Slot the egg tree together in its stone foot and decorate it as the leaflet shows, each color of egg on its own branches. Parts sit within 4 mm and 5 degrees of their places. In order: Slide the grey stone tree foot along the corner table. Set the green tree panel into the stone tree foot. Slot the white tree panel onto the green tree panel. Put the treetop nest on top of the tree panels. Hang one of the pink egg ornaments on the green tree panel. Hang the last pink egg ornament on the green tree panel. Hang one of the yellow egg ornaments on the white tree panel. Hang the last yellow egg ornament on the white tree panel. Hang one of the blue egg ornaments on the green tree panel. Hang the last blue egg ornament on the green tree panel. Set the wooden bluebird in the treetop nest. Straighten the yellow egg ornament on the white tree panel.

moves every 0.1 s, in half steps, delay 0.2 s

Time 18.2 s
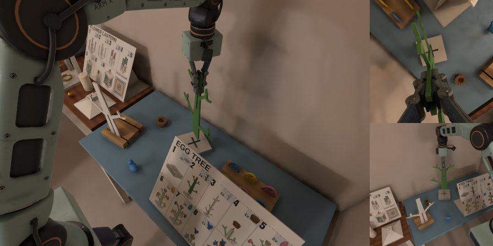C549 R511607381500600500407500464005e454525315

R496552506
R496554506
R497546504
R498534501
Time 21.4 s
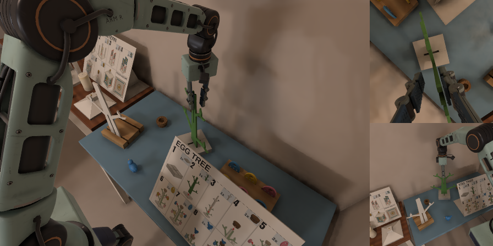C549 R511623382500600500407500464030e455527318

R491400504498498501514
R466420523496492500500
R436452543492488497500
R416488557489488496500
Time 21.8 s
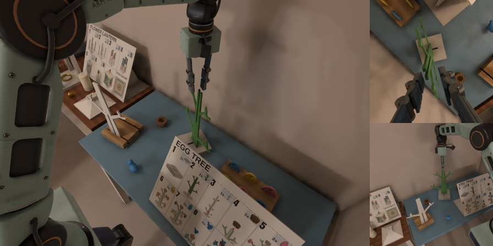C549 R510602382500600500407500464031e454524315

R410512558489486496500
R409524552491486495500
R405528547491486495500
R402528544491484495500
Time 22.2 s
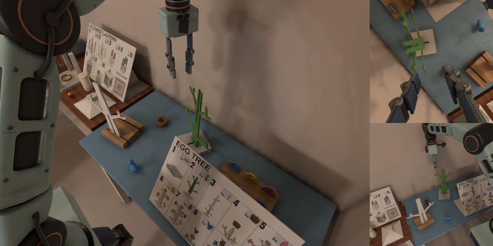C549 R492598394503600492411500454044e446528323

R404530541491484495500
R404528535491484495500
R399526530490482494500
R399522526492482493500
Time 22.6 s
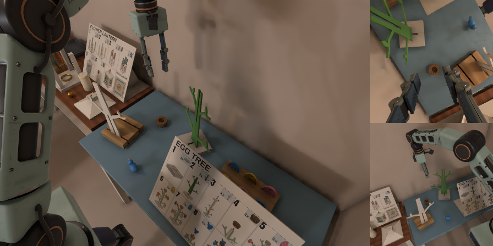C549 R471604404509599486417499444044e437533330

R397522520492482493500
R397518516492482493500
R394518510490482494500
R394514506492484493500
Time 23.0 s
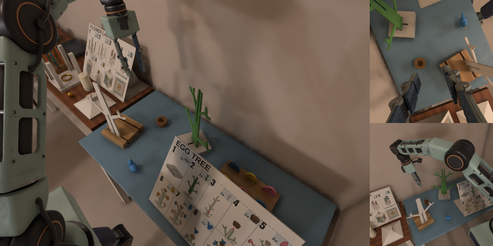C549 R449609409517597481426500433044e426538335

R393514502492484493500
R392514496494484492500
R396518492494486492500
R399522484495488494500
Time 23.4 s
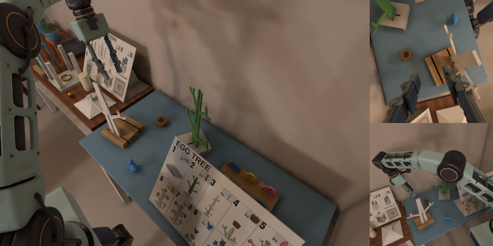C549 R426612410525594478435499424044e414544338

R408532479495488494500
R435544475496488495500
R467554476496492495500
R494550483497496499500
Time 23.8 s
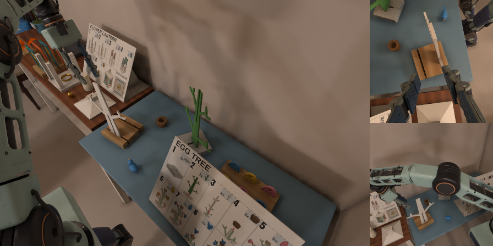C549 R407616407532592477442500419044e405547338

R506538490498498501500
R507520497
R502506499
hold
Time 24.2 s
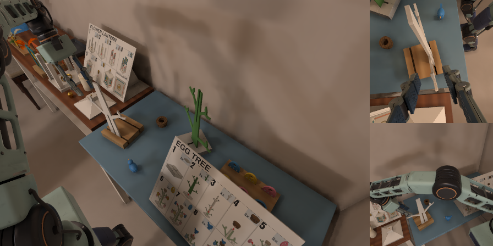C549 R404627403535591476445499416044e402547336

hold
R509510496502498499500
R516524492
R521538488
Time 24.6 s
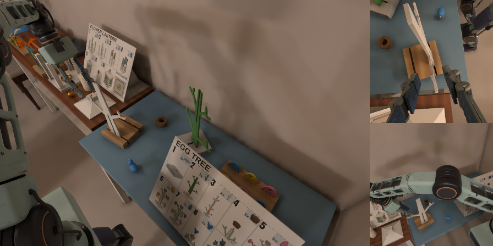C549 R404628403535591477445499416044e402546336

R523548487
R524554486
R523556487
R521550488
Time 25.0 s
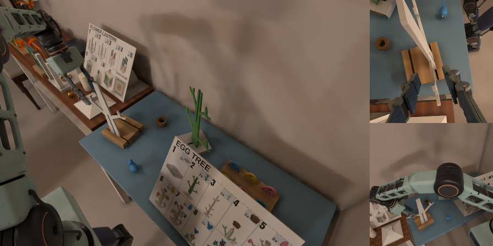C549 R408637401535591477446500416044e402545335

R517542490500500500486
R512530492
R508524494
R505512497
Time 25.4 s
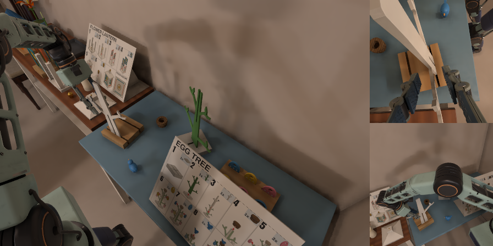C549 R413648398535591477446500416034e403546336

hold
hold
R500498500500500500470
hold
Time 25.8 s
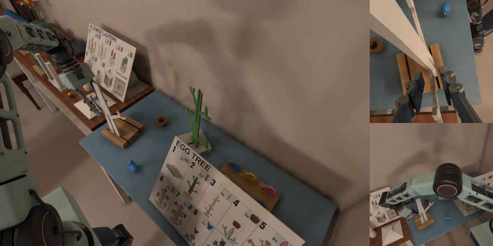C549 R413649397535591477446500416030e403546336

hold
hold
hold
hold
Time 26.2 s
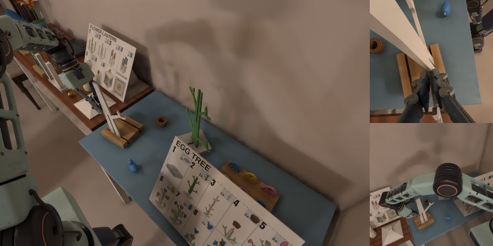C549 R413649397535591477446500416006e403546336

R498498501
R498484501
R500464500
R502442499
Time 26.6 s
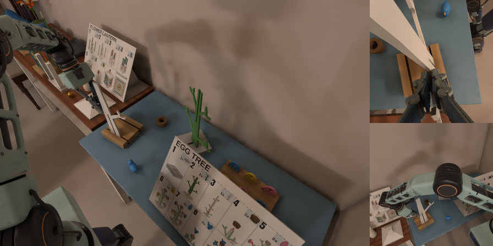C549 R413648398535591477446500416006e403545336

R501428497
R499424498
R498426501
R498442501
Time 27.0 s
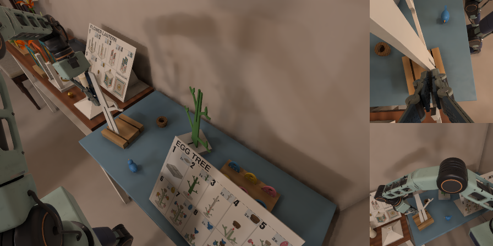C549 R413636397535591477446500416006e404541333

R500460500
R500480500
hold
R500500500
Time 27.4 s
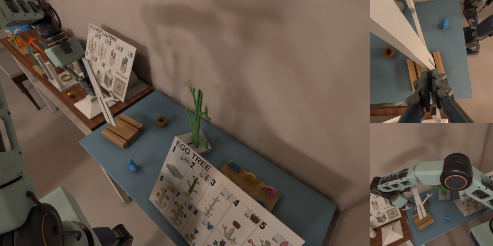C549 R413624397535591477446500416006e406538330

hold
hold
Re514496502
Re524496504
Re524498504
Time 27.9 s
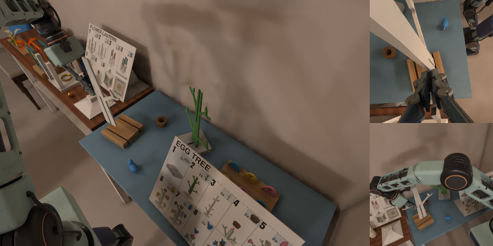C549 R413624397535591477446500416006e407537330

R502488499
R504468498500496500500
R515446495500492500500
R536430487500486500500
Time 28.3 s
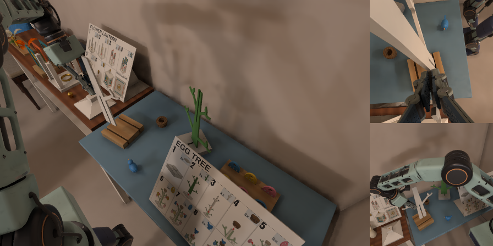C549 R413621397535591478447500415006e410536330

R558424482500482500500
R575426476499478498500
R580434473497474499500
R584436471497472499500
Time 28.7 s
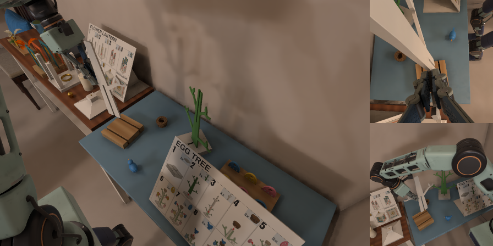C549 R422607394537591482456500410006e414529324

R584438471499472498500
R582438472499470498500
R580438473499468498500
R579436476499468498500
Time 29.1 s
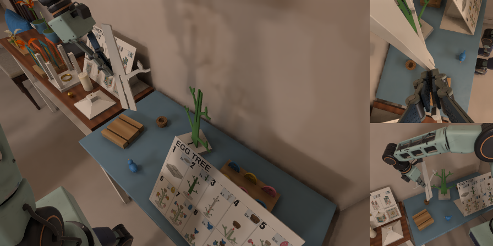C549 R443592387541591491480500402006e423516307

R577434475499470498500
R577432475499472498500
R577430475499472498500
R578428474499472498500
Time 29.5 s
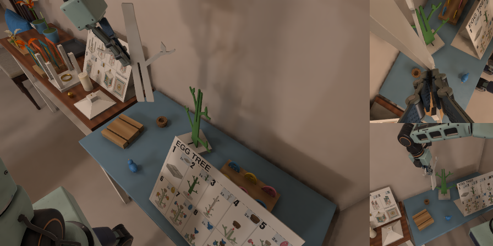C549 R457580382542591500500500400006e428512296

R578430474501474497500
R578430474501474497500
R572448475499476498500
R565476478499478498500
